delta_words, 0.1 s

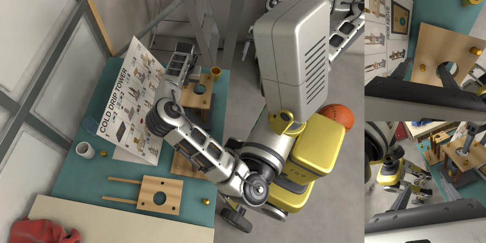R 255 712 628, -30 61 -73, -92 1 39, 76. L -17 784 557, 0 100 0, 99 0 -17, 71. Base. Camera 971, -4 89 45, 100 5 0

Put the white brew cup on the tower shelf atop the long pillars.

L up 7 tipaway 0 B500500500
